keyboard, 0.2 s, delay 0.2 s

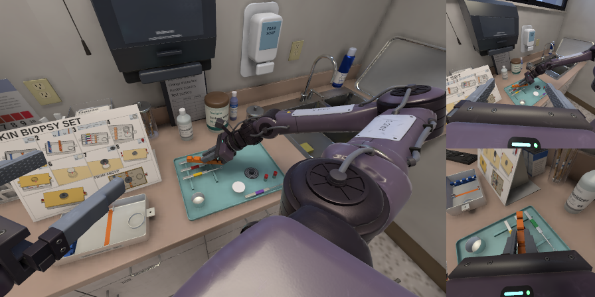R -65 530 479, -76 65 8, 10 -1 100, 15. L -180 182 136, 29 29 91, 95 5 -31, 110. Base. Head -53 45. Camera 624, 0 71 70, 100 0 0

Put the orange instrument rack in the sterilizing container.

R> a31 s30 e9 x15
